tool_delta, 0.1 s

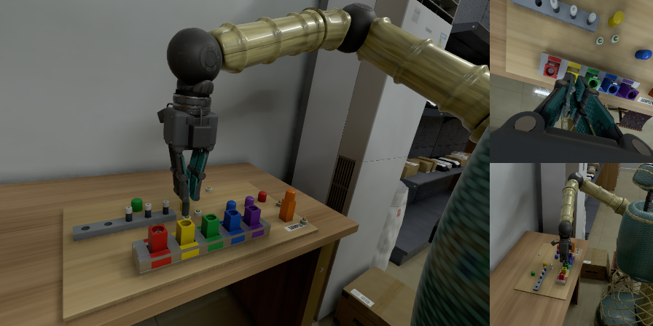R -86 202 432, 0 100 1, 82 0 57, 8. Camera 355, 4 30 95, 99 -13 0

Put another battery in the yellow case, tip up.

R498502508500499500492
